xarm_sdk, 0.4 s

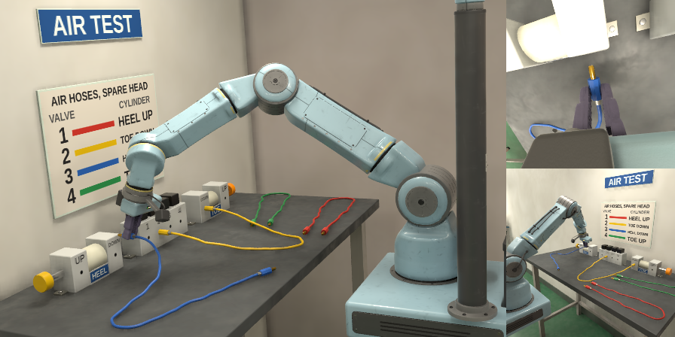R 693 226 918, 32 8 -94, 0 -100 -8, 13. Base. Camera -247 1396 1346, 45 -87 -20, -89 -45 -7
arm.set_servo_cartesian([693.2, 225.9, 918.2, -174.9, -18.8, -1.7])
arm.set_gripper_position(157)
base.move(0.0, 0.0, 0.0)

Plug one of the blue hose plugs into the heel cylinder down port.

arm.set_servo_cartesian([693.7, 226.5, 905.1, -174.9, -18.8, -1.8])
arm.set_gripper_position(6)
base.move(0.0, -0.2, 0.0)
